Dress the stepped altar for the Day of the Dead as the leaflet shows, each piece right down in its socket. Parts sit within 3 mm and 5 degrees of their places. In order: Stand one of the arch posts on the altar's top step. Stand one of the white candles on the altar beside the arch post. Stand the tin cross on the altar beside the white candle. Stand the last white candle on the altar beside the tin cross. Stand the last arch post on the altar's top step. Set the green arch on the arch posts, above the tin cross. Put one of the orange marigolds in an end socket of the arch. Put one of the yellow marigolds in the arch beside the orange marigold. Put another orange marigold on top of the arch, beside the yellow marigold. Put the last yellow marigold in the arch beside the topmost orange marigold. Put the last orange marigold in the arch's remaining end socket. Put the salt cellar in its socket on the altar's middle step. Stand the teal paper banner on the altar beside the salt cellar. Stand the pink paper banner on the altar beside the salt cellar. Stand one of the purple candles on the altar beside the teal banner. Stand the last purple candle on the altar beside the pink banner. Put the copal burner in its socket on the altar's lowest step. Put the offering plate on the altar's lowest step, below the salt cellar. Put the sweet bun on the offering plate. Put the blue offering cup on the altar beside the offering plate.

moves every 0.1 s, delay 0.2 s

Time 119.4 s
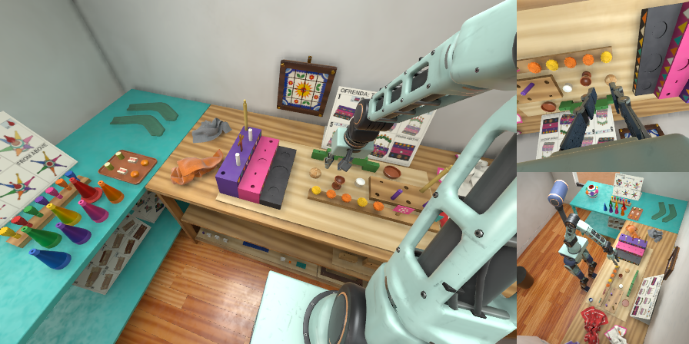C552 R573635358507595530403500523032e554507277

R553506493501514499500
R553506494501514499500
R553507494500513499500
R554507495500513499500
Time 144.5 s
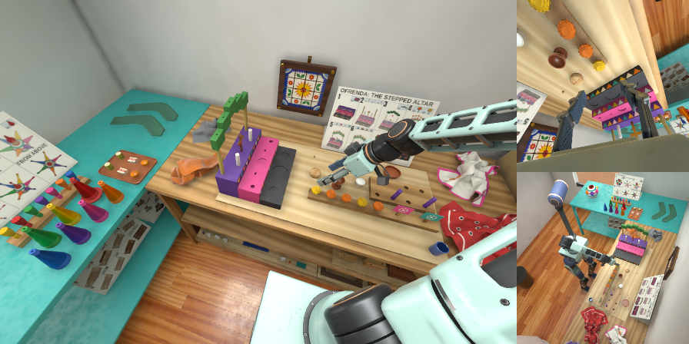C552 R567646352465589530435500424076e597524268

R518534496
R504530503
R495525506
R493520507
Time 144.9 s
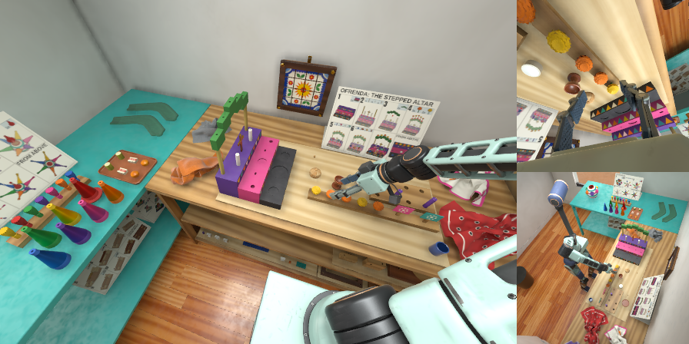C552 R578661349465588531433500425076e606534271

R495515505
R496509503
R498505502
hold
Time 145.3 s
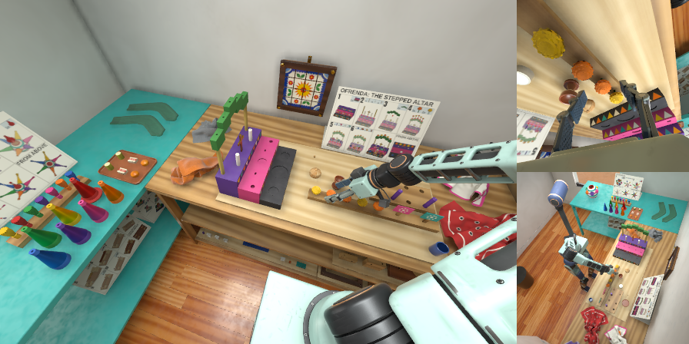C552 R575669352465589531433500425076e607538276

hold
hold
R499500500
hold
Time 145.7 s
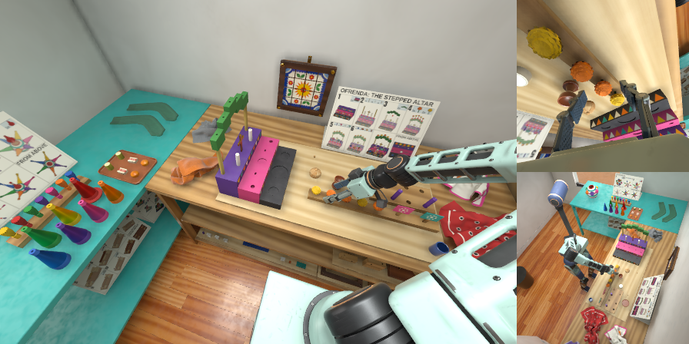C552 R575670352466589531433500426076e607539277

hold
hold
R500500500500500500460
R500500500500500500460
R500500500500500500460
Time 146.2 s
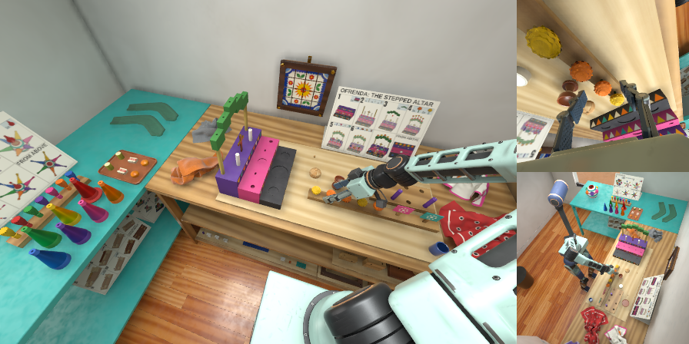C552 R575670352466589531433500426074e607538277

R500500500500500500468
hold
hold
R500497500
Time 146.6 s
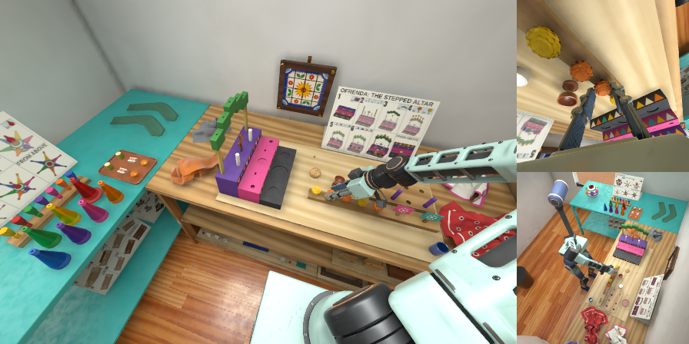C552 R575670352466589531433500426034e607538277

R500492500
R500484500500500500496
R501475500
R501474500
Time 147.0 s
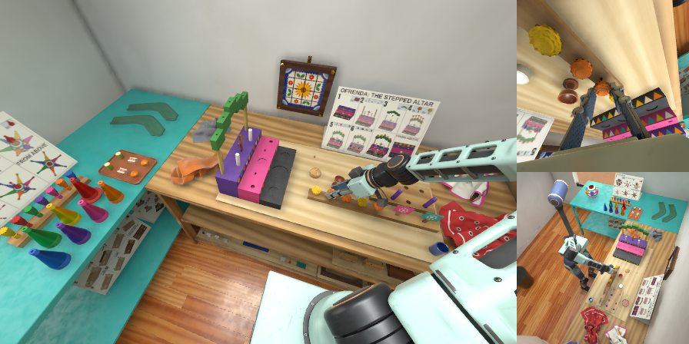C552 R575666352466589531433500426034e605536275

R500480500
R499489500
hold
hold
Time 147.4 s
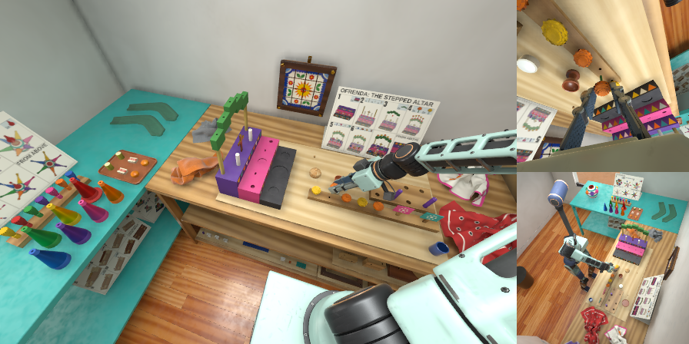C552 R575657352466589531433500426034e602530272

hold
hold
R499494501
R497487503
R490478509500501500500
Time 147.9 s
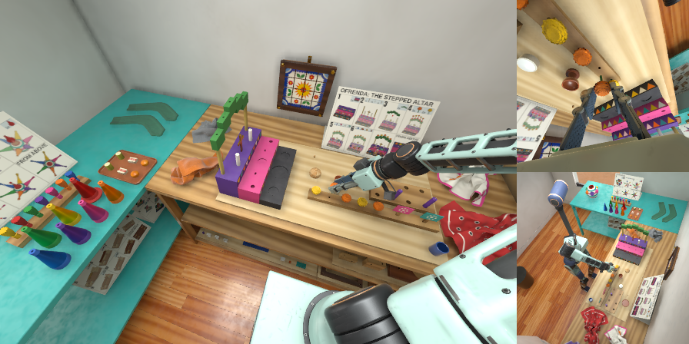C552 R575657352466589531433500426034e602530271

R481471515500502500500
R474467521500504500500
R470465524501505500500
R468465526501507500500
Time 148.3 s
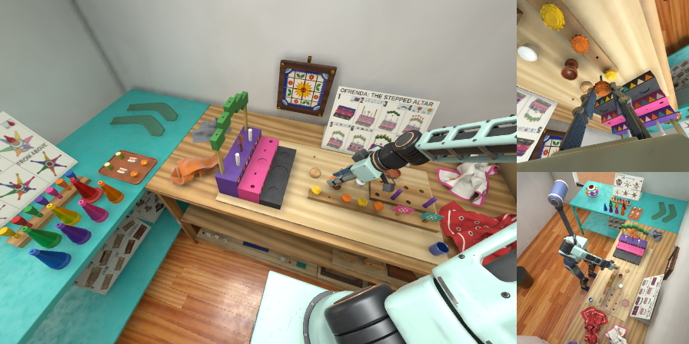C552 R567645358467589532431500428034e594522272

R467466527501507500500
R466467528501508500500
R467469528501508500500
R466469528501509501500
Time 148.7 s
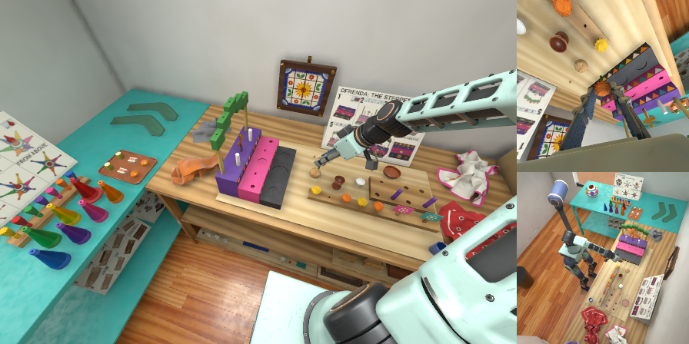C552 R555631368471589536424502435034e578514275

R466470527501509501500
R465469528501509500500
R466470528501509499500
R465471529501509499500
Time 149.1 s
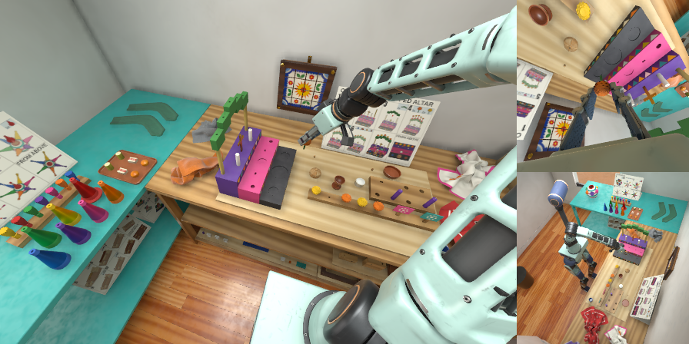C552 R538616382476588541415502447034e563510279

R464471529501509500500
R464472529501509500500
R464473529501509500500
R463474530501509500500
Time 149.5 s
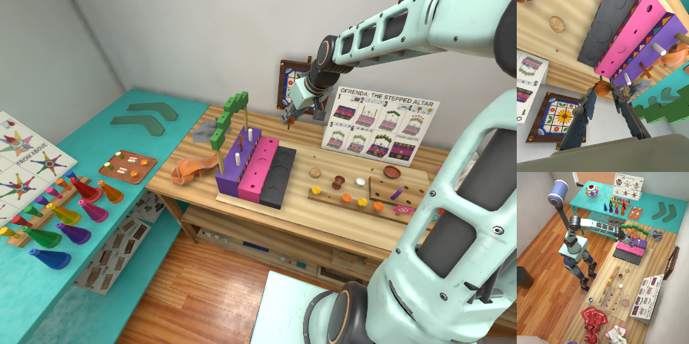C552 R523603395483588544409503459034e551510284

R464475530501509499500
R463476530501508499500
R462477531501507500500
R462480532501506500500
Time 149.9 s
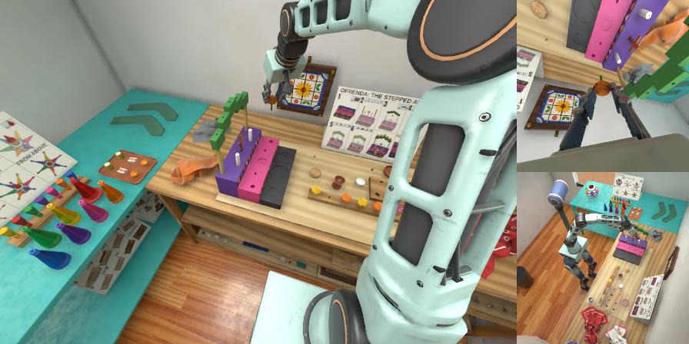C552 R509593407489588546405504470034e540514294

R461484532502505500500
R464493528502503500500
R471503523
R483511515
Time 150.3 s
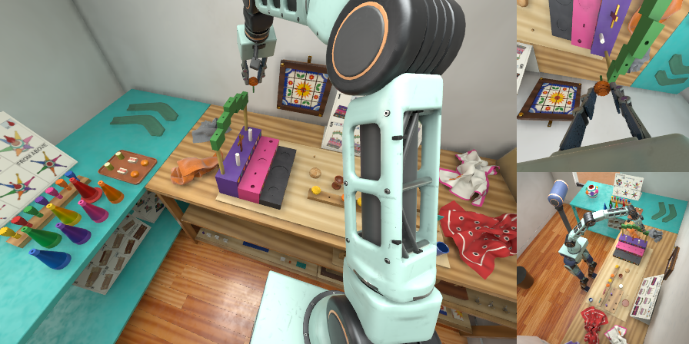C552 R490585421494588547402504479034e528527307

R493516507
R499514501
R501509500
R500504500
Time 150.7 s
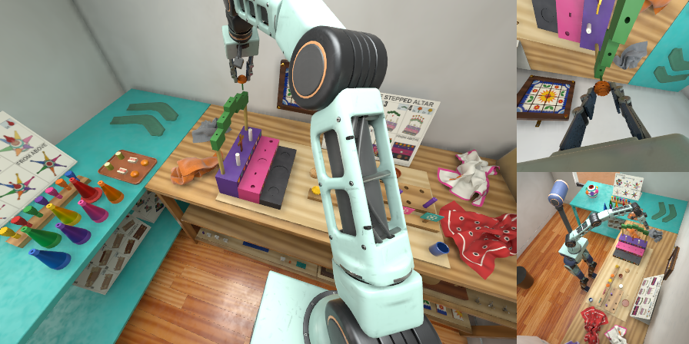C552 R485591425494588548402504479034e524532311

hold
hold
hold
hold
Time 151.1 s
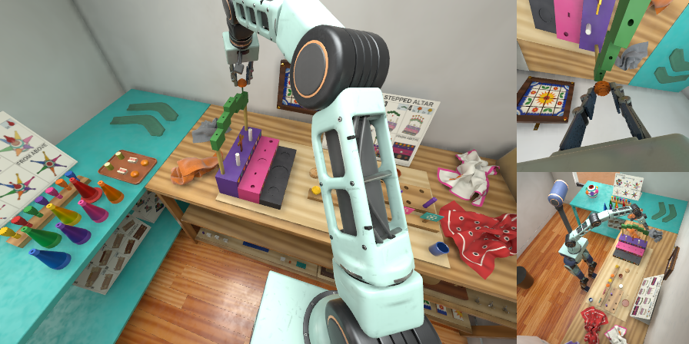C552 R485592425494588548402504479034e524532311

R500500500499500500500
hold
hold
hold
hold
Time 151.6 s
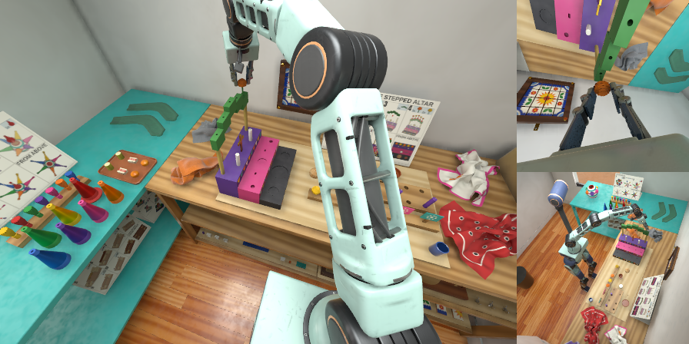C552 R485592425494588547402504479034e524532312

R500502500
R500503500
R500504500
R500505500
R500506500
R500506500
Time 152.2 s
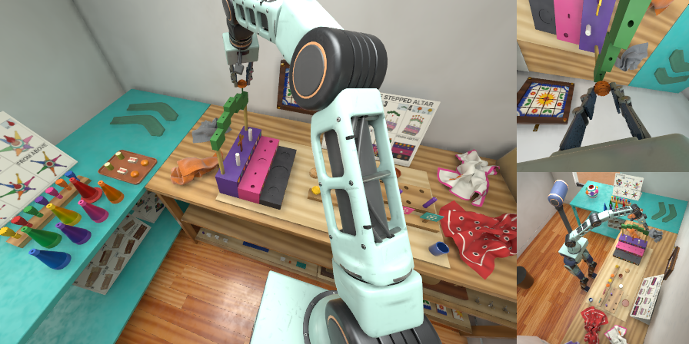C552 R485594425494588547402504479034e524532312

R500509500
R500511500
R500510500
R500506500
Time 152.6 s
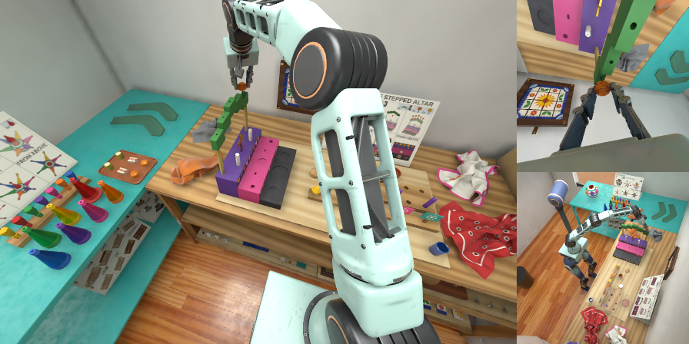C552 R485597425494588547402504479034e524532312

hold
hold
R500502500
hold
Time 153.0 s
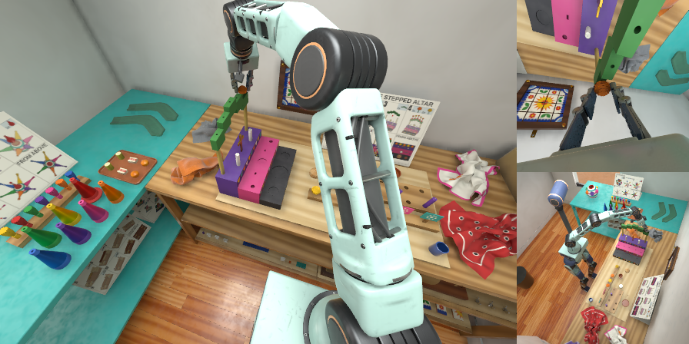C552 R485599425493588547402504479034e525532312

hold
R500502500500500500511
hold
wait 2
R500496499
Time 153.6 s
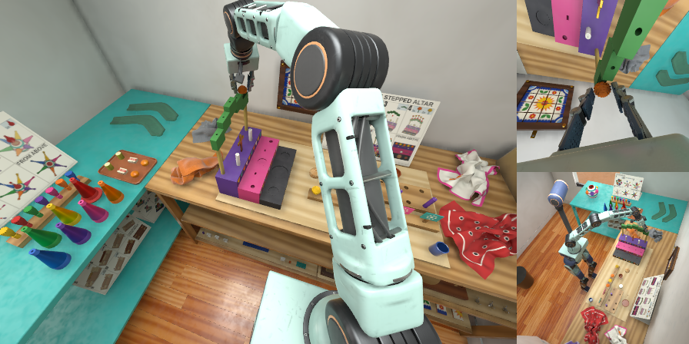C552 R485599425494588547402504479045e525532311

R500492496
R502485491
R504477485
R511479478500499500500
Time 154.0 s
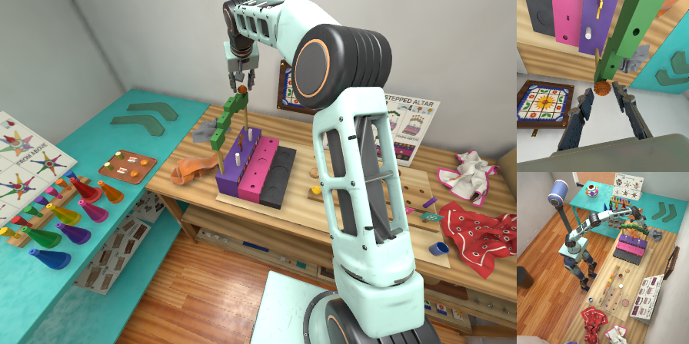C552 R486596423493588548402504479045e525530309

R522489470500498500500
R531502465499497500500
R534512464499495500500
R535520465499494501500
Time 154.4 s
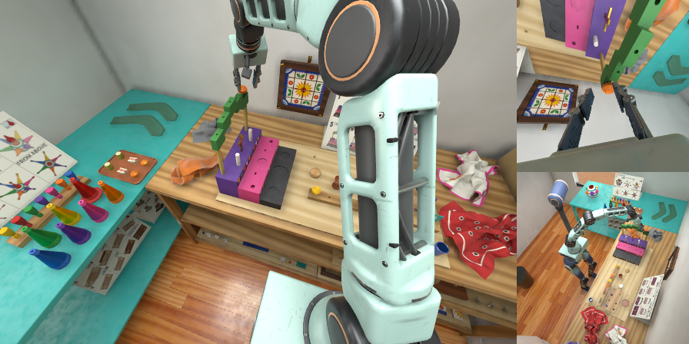C552 R494591411492588548403504476045e533517298

R536523467499493501500
R535525469498493500500
R535527470498492500500
R534528470499492500500
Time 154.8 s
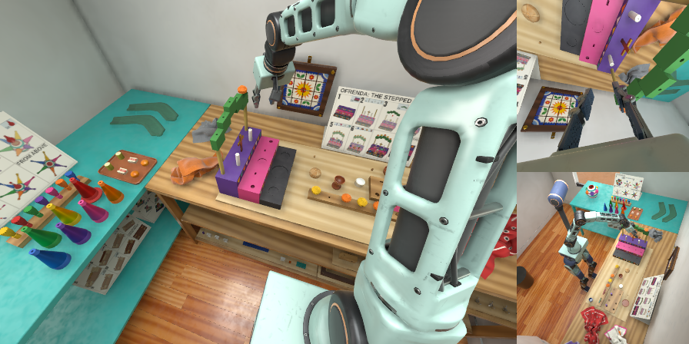C552 R511602395486588546406503465045e543509285

R535529471499492500500
R534530471498492501500e528500491
R534531472498492501500e531502493
R534532472499491500500
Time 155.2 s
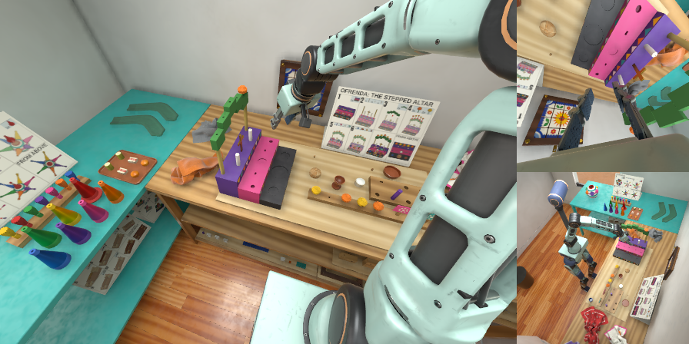C552 R526615382480588543411502454045e553507279

R533532473499491500500
R533533474499492500500
R533533474499493500500
R533535474499493500500
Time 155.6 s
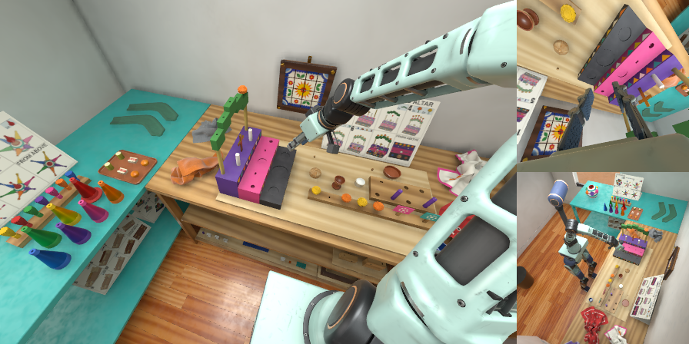C552 R541629370474588539418501443045e567510277

R532535475499493500500
R531536476499494500500
R530538476499494500500
R527538480500496500500
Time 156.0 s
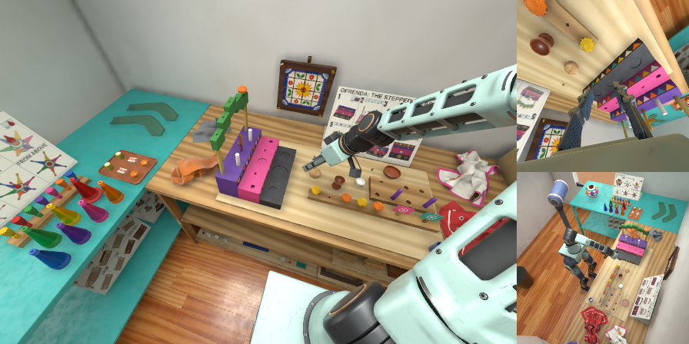C552 R553643360470588536423501436045e585518276

R523537483500498500500
R515535490
R504530499
R496525506
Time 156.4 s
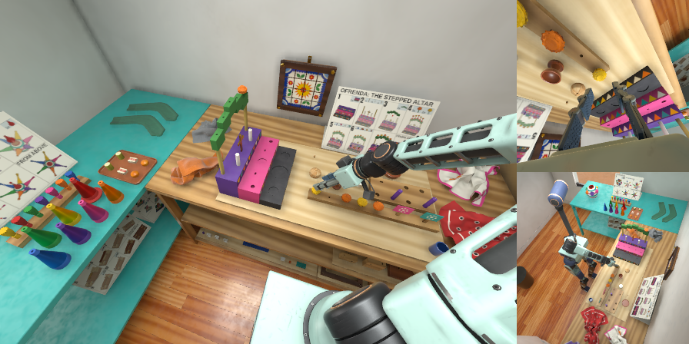C552 R562659353468588535426500433045e598529277

R494520507
R495514506
R496509504
R498505502
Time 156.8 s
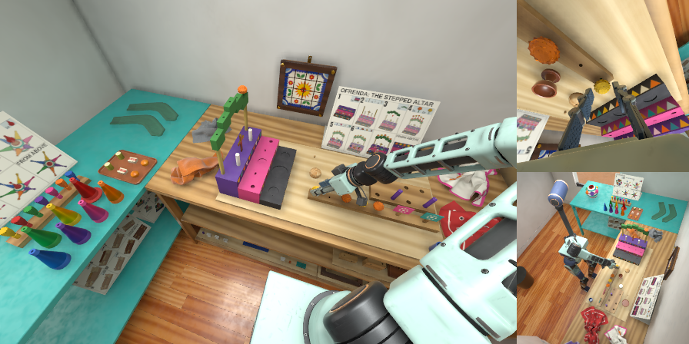C552 R560669356468588535426500433045e599535284

hold
R500501500
hold
hold
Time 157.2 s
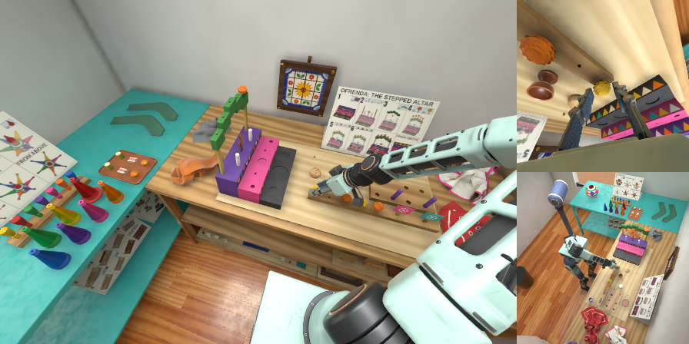C552 R560670357469588535426500433045e599536286

hold
hold
hold
R500500500500500500487
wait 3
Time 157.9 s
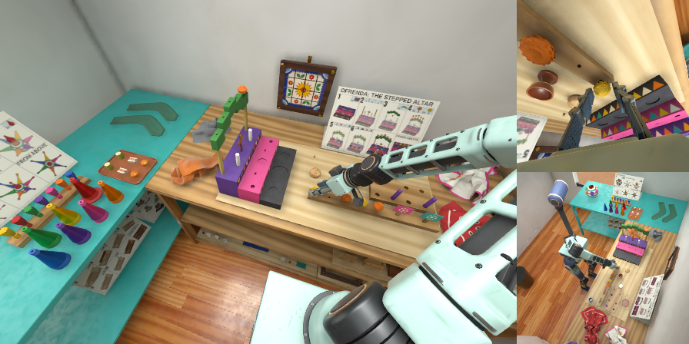C552 R560670357469588535426500433035e599536286

R500497500500500500496
R500492500
R500484500
R500475500
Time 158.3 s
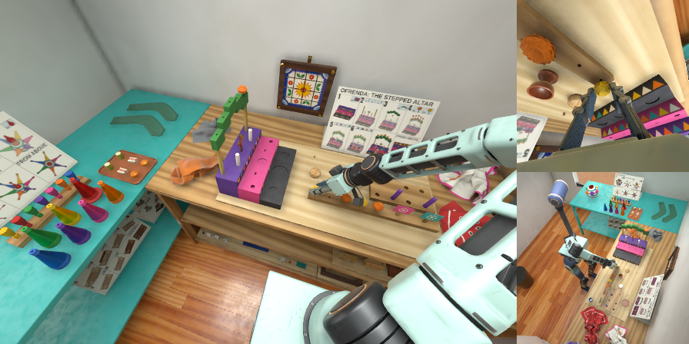C552 R560668357469588535426500433034e599534285

R500475500
R500481500
R499489501
hold
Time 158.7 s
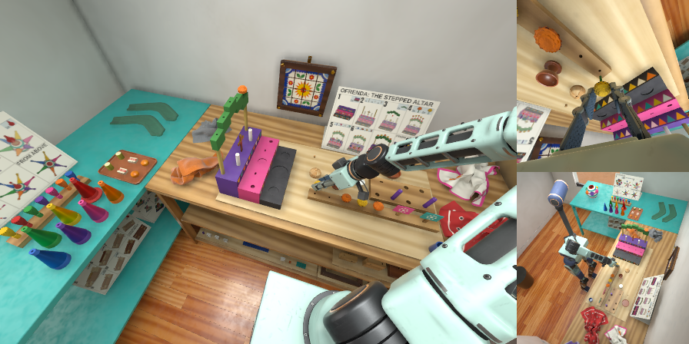C552 R560659357469588535426501433034e595528280

hold
hold
R500494500
R498486501
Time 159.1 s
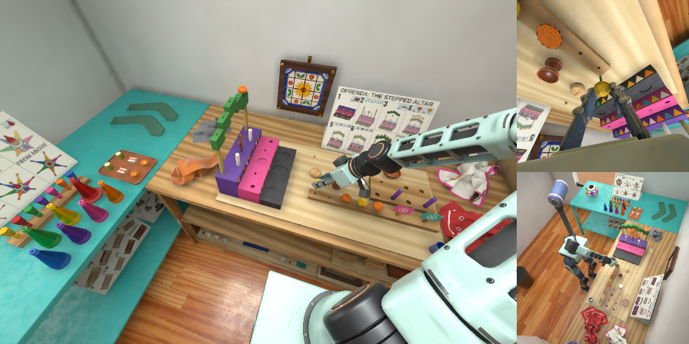C552 R560657357469588535426500433034e595527279

R493476504500501500500
R487468509500502500500
R479462514500503500500
R473460518500504500500
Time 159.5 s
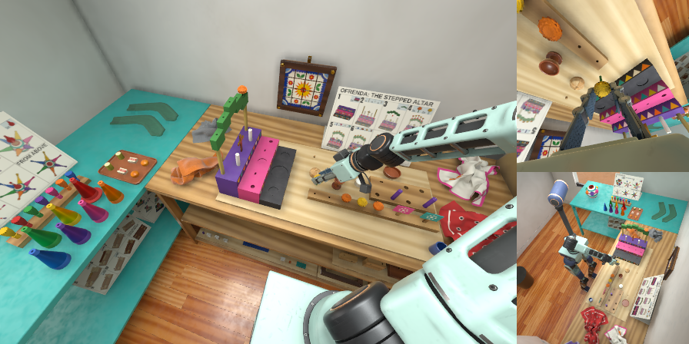C552 R556646359470588536424501435034e589521276

R471461521500505500500
R468462523500505501500
R467463523500506501500
R467465523501506500500
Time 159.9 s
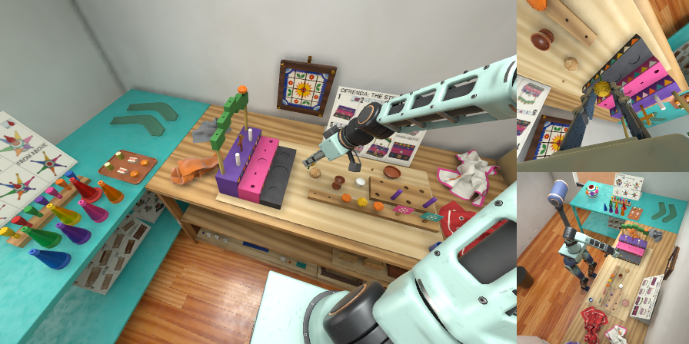C552 R543628369473589538420500441034e574512275

R466466523501507500500
R466467524500507500500
R466468524500506500500
R464468525501507500500
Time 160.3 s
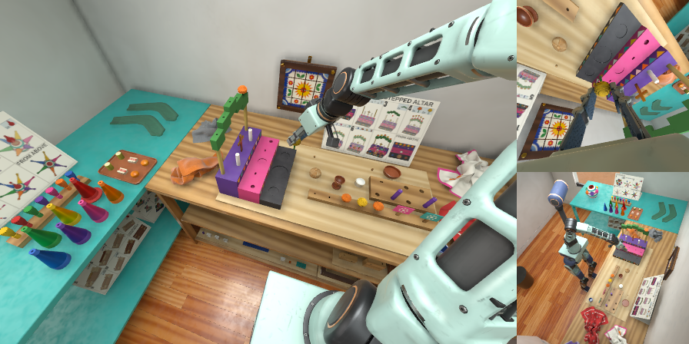C552 R530615378477589540414501448034e559507276

R464468525501507500500
R464469524501506500500
R464471525501506500500
R463472526501506500500
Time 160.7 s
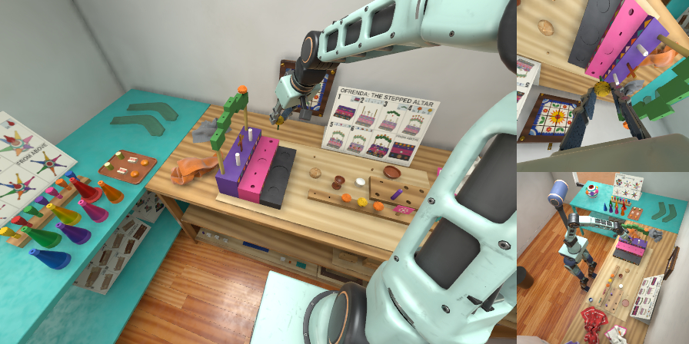C552 R512599390481588543409501458034e549507280

R462473526501506500500
R462473526501506501500
R461475526501505501500
R462478526501503500500
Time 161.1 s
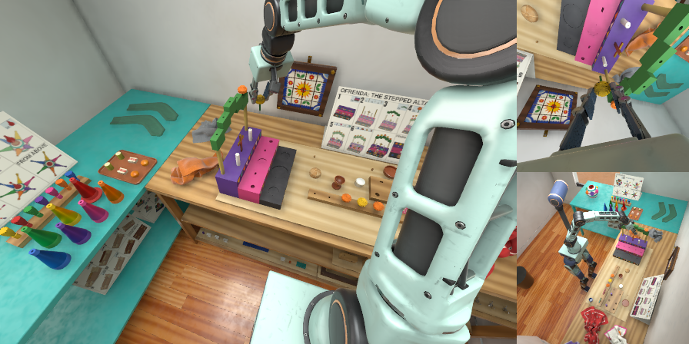C552 R496587401485588545406501467034e541511289

R465485524501502500500
R471493520
R482503512
R493510505
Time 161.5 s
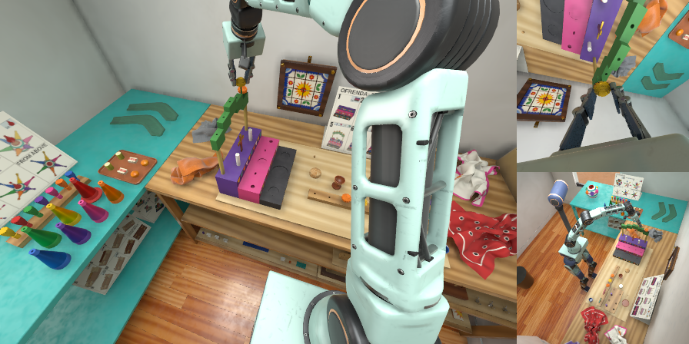C552 R482582410487588545405501469034e531519300

R499511501
R501508500
R500504500
R500502500
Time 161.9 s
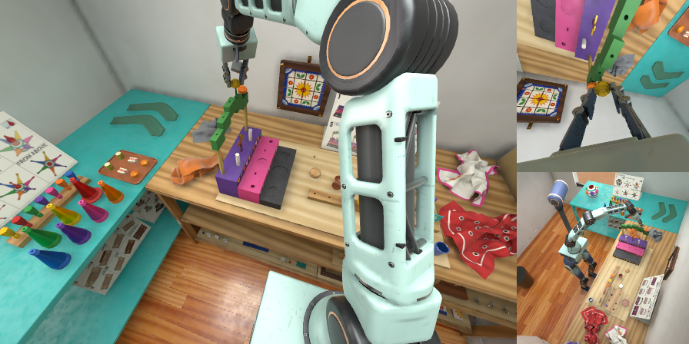C552 R481586411486588546405501469034e530521301

hold
hold
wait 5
R500502500
R500503500
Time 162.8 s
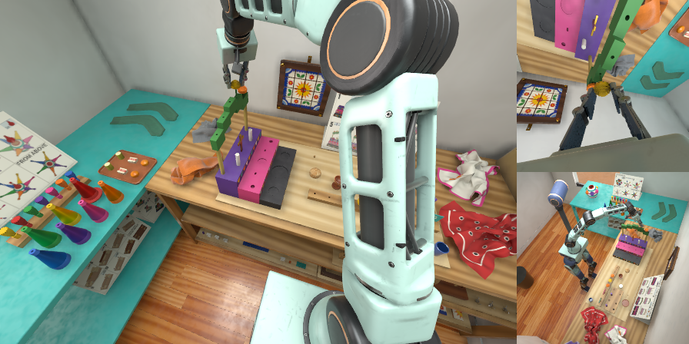C552 R481587411486588546405501469034e530521301

R500504500
R500504500
R500505500
R500507500
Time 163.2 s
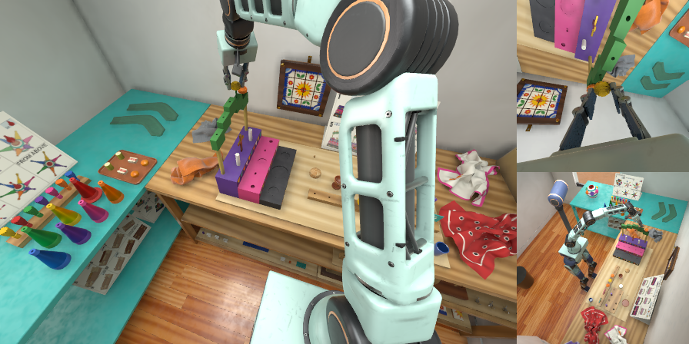C552 R481588411486588546405501469034e530521301

R500510500499500500500
R500511500
R499508500
R500505500
